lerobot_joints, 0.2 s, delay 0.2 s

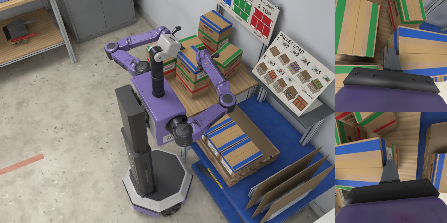R joints 96 -5 94 82 51 92 52, 463 197 271, 30 27 -91, 20 -95 -22, 0. L joints 103 116 86 129 72 69 -4, 432 436 269, 62 -17 -76, -4 -98 19, 0. Torso joints 684. Base. Camera -346 -963 1705, 25 54 -80, 90 -44 -2
{"right_j1.pos": 96.3, "right_j2.pos": -4.9, "right_j3.pos": 94.1, "right_j4.pos": 82.0, "right_j5.pos": 50.9, "right_j6.pos": 92.4, "right_j7.pos": 51.6, "right_grip.pos": 0, "left_j1.pos": 103.0, "left_j2.pos": 115.7, "left_j3.pos": 85.5, "left_j4.pos": 129.0, "left_j5.pos": 72.5, "left_j6.pos": 69.5, "left_j7.pos": -4.5, "left_grip.pos": 0, "t1.pos": 683.9, "forward.pos": 0.0, "left.pos": 0.0, "turn_left.pos": 0.0}

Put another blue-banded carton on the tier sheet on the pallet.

{"right_j1.pos": 95.9, "right_j2.pos": -6.9, "right_j3.pos": 93.8, "right_j4.pos": 79.8, "right_j5.pos": 50.7, "right_j6.pos": 91.8, "right_j7.pos": 51.8, "right_grip.pos": 5, "left_j1.pos": 102.9, "left_j2.pos": 115.1, "left_j3.pos": 84.5, "left_j4.pos": 130.7, "left_j5.pos": 70.8, "left_j6.pos": 68.4, "left_j7.pos": -1.5, "left_grip.pos": 1, "t1.pos": 683.8, "forward.pos": 0.0, "left.pos": 0.0, "turn_left.pos": 0.0}
